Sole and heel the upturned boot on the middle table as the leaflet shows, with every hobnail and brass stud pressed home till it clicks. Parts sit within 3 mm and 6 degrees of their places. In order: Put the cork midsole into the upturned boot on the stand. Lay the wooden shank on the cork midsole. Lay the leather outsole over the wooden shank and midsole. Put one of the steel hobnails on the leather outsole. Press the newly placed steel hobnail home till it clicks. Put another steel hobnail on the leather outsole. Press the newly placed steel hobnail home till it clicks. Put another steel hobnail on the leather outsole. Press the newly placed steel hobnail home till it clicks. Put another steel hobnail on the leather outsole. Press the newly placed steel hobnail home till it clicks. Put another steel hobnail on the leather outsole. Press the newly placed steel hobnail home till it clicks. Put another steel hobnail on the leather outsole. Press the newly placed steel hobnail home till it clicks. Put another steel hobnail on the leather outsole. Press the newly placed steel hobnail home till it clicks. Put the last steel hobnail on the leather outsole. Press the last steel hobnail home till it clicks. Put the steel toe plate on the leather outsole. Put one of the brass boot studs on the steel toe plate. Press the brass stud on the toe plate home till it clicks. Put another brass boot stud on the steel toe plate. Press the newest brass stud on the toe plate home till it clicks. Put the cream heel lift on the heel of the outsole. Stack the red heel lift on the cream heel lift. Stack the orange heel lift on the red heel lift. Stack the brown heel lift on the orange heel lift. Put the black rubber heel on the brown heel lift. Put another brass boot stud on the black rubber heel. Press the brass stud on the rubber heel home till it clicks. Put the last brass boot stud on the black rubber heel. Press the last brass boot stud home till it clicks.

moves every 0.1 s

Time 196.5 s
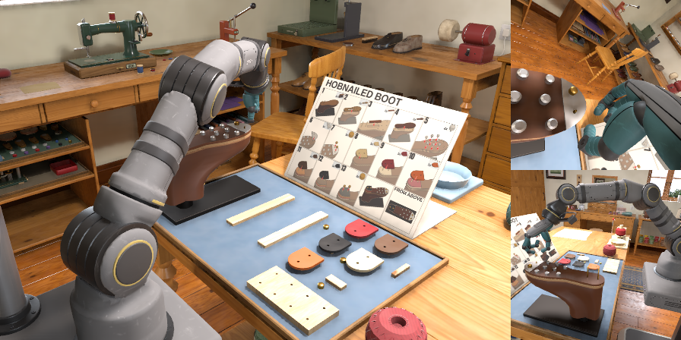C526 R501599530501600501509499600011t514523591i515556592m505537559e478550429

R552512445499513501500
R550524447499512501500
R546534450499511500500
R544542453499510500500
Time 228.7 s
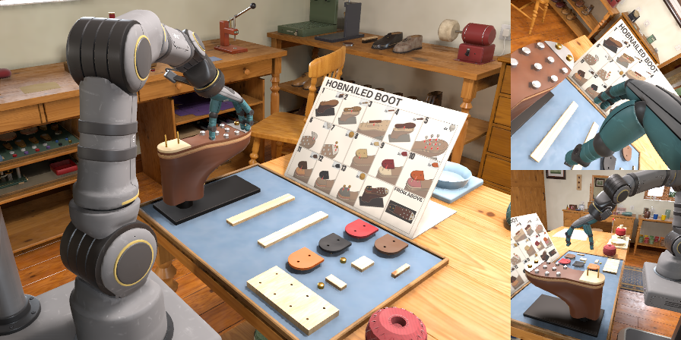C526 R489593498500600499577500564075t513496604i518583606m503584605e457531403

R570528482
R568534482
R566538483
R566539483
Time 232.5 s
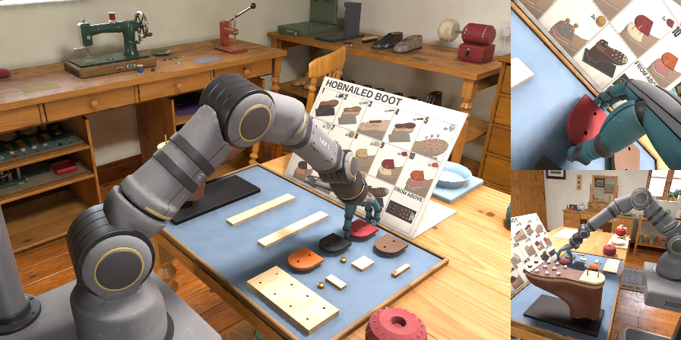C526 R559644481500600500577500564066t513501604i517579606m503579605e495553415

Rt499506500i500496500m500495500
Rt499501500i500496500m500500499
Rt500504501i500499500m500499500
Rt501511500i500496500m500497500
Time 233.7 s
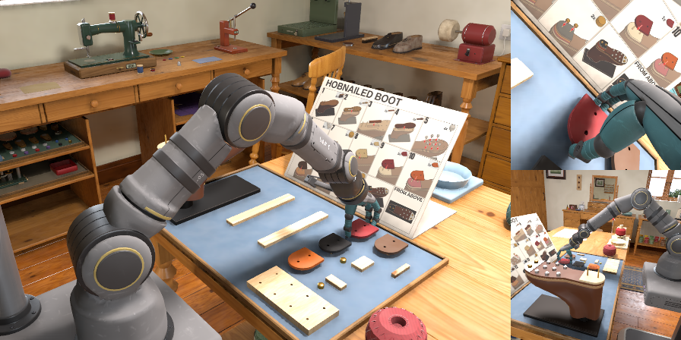C526 R559644481500600500577500564061t513503605i518577605m503577605e495553415

R500490500
R498479500
R494469501
R480462505
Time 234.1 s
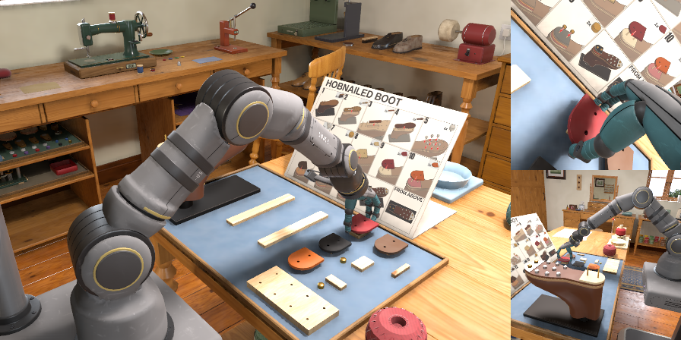C526 R559639481500600500577500564061t513503605i518577605m503577605e494551414

R465459509e472473492
R450458513
R441458515
R438458515
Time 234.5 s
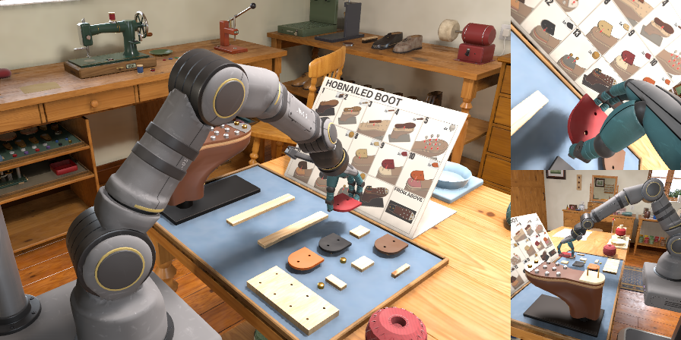C526 R547627484501600500577500564061t513503605i518577605m503577605e484542412

R436459515
R436459515
R435459516
R435458516
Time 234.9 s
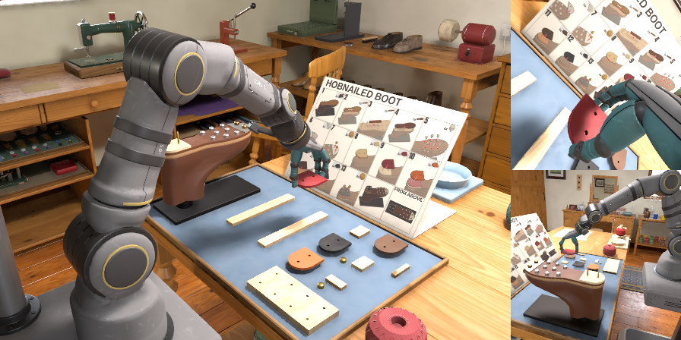C526 R527615489501600500577499564061t513503605i518577605m503577605e471535409

R435458516
R436458516
R436459516
R435460516
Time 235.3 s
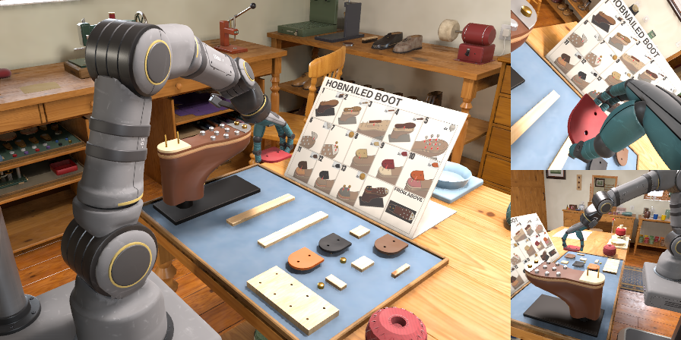C526 R507602493501600500577500564061t513503605i518577605m503577605e461532405

R434462516
R432467516
R430475517
R427484518
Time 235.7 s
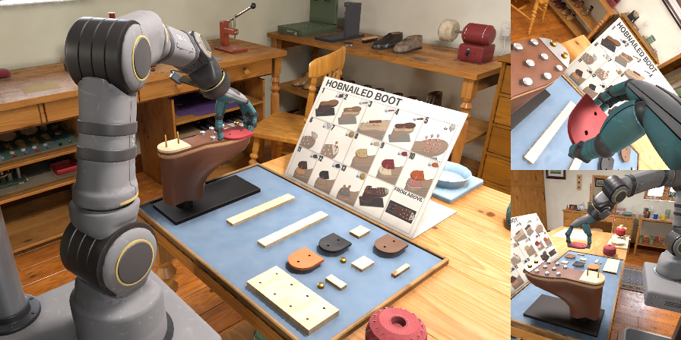C526 R487592498501600500577500564061t513503605i518577605m503577605e456531403

R426493518
R426499518
R429502517
R441505514
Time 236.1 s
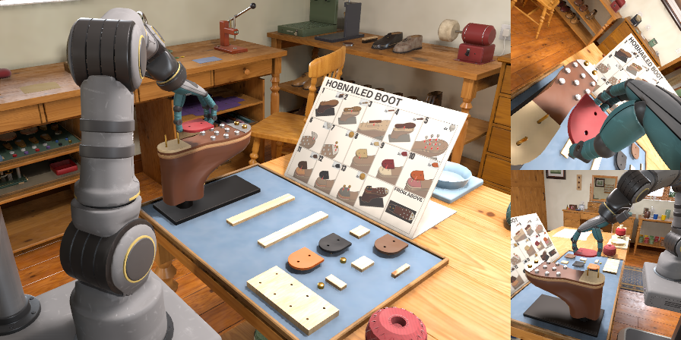C526 R464590504501600500577500564061t513503605i518577605m503577605e455532408

R457508510
R475508505
hold
hold
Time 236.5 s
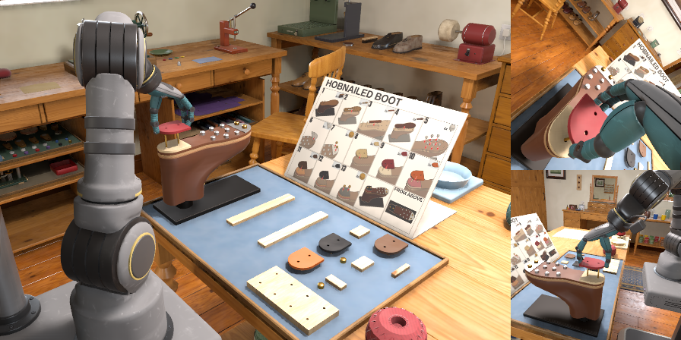C526 R453592506501600500577500564061t513503605i518577605m503577605e454533412

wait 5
R502499499
hold
R503500499
hold
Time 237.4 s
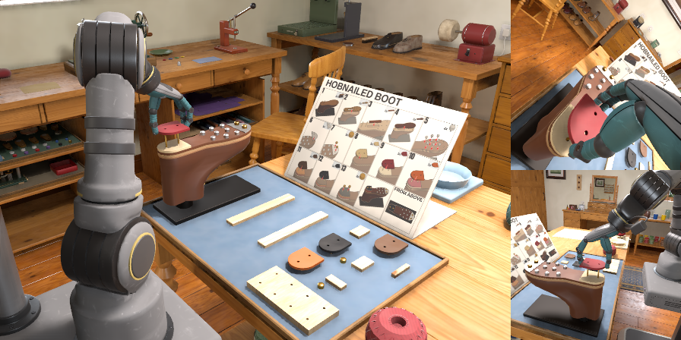C526 R453593506500600500577500564061t513503605i518577605m503577605e454533412

R502500500
hold
hold
R500500499499500500500
R500502499498500499500
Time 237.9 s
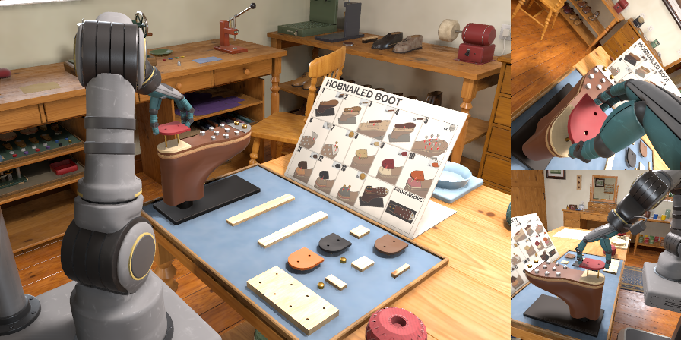C526 R453593506500600499577500564061t513503605i518577605m503577605e454533412

R499504499498500498500
R500505500498500498500
R500507500
R501510500
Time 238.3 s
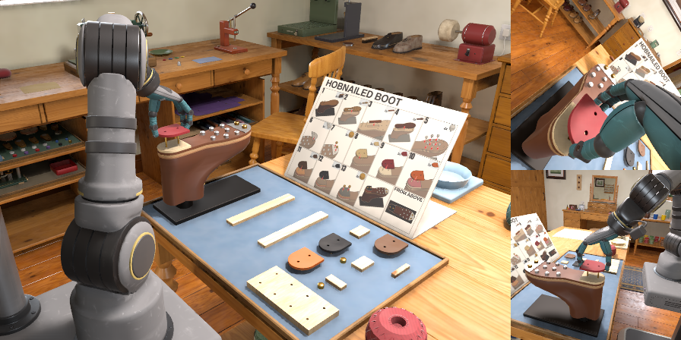C526 R453595506502600497577500564061t513503605i518577605m503577605e454534414

R501515499
R501519499
R501518499
R501515499t500513500i499492501m501495500
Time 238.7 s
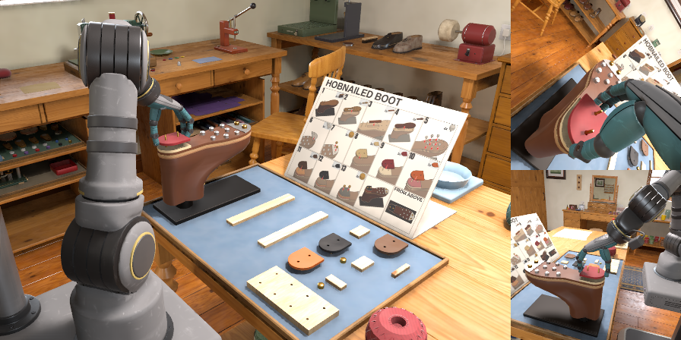C526 R453600506502600497577500564061t513503605i518577605m503577605e455534415

R501510499t500504500i500497500m500498500
R501505500t500499500i500501500m500501500
Rt500499500i500501500
Rt500499500i500502500m500502500
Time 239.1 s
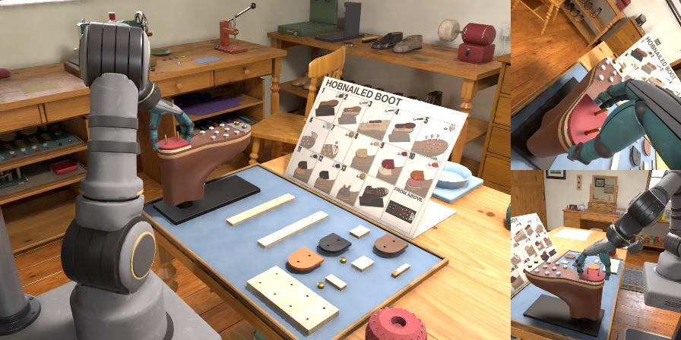C526 R453602506502600497577500564065t513501604i518579605m503579605e455534415

Rt500498500i500502500m500503500
Rt500494500i500505500m500506500
Ri500504500m500504500
Rm500502500
Rt500499500
hold
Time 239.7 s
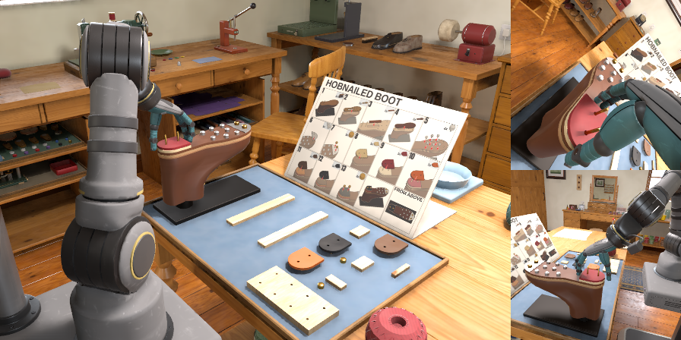C526 R453602506502600497577500564076t513495604i518584605m503584606e455534416

hold
R501489499
R502478499t500501500i500499500m500501500
R509470494m500499500
R517469488
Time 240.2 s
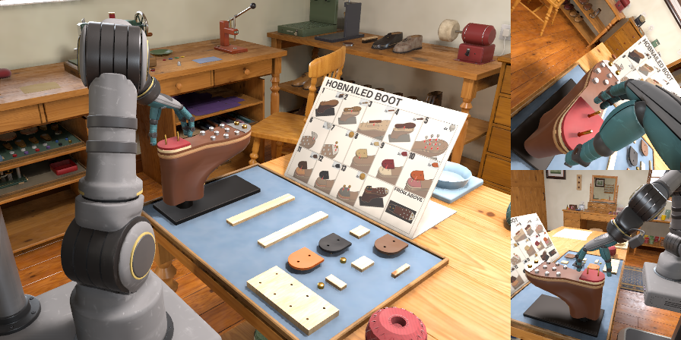C526 R453597506502600497577500564075t513496604i518583605m503584606e454534414

R532477476501500501500
R545486467
R555493460
R559498456501500501500
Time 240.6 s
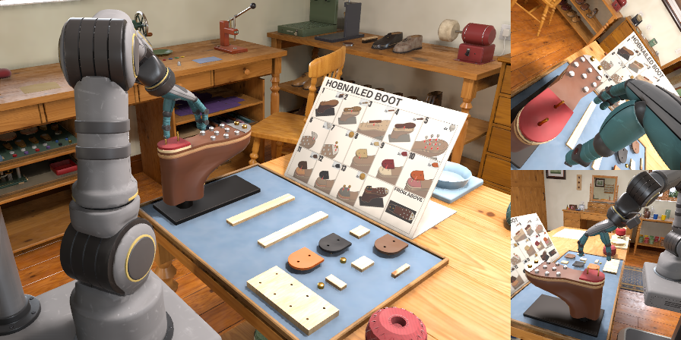C526 R464592498502600498576500564074t513496604i518583605m503583606e453530403

R560505456501500501500
R559513456
R556523458501500501500
R554531460
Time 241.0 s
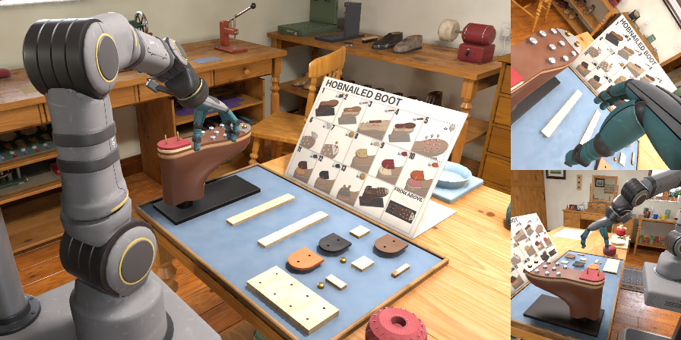C526 R482595485501600499576500565074t513496604i518583605m503583606e449529392

R551537461
R550541462
R549542463
R548543463
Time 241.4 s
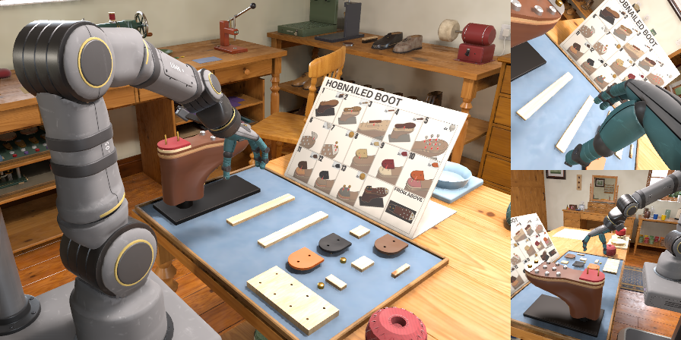C526 R497606474500600500576500565074t513496604i518583605m503583606e449529389

R548543463
R548543463
R548544463
R547544464
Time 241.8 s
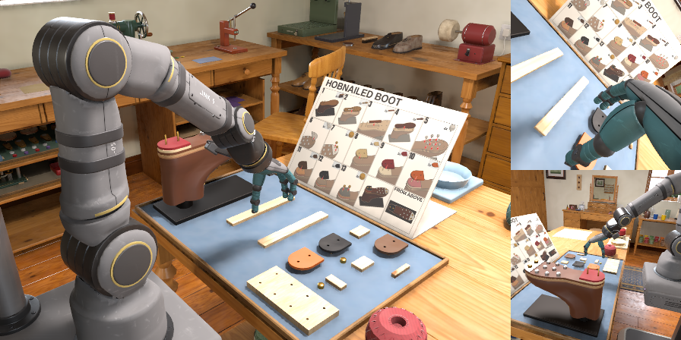C526 R511619463500600500576500565074t513496604i518583605m503583606e453529393

R544544466
R539543470
R529539478
R519533486
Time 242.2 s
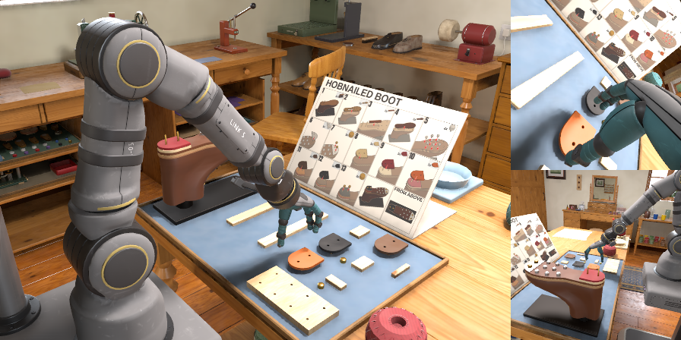C526 R523633454500600499576500565074t513496604i518583605m503583606e463531399

R509522493
R504512497
hold
R501502499
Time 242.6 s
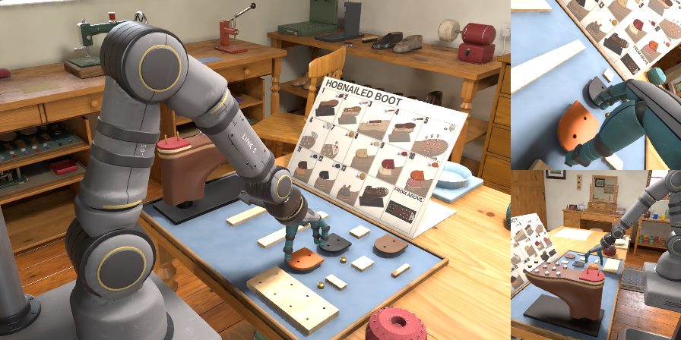C526 R526638452500600500576500565074t513496604i518583605m503583606e468532401

hold
hold
R500506500
R500512500
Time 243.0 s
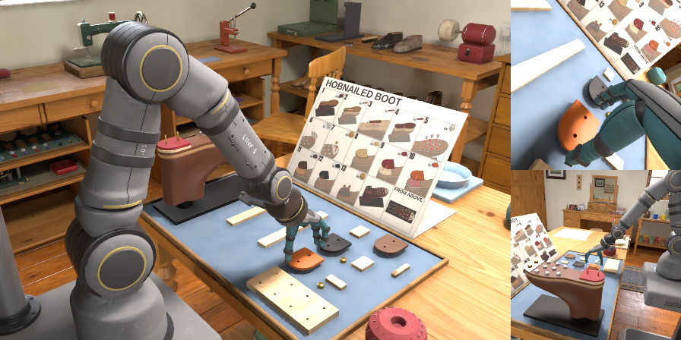C526 R526639452500600500576500565074t513496604i518583605m503583606e468532401

R500516500
R501516500
R501511500
hold
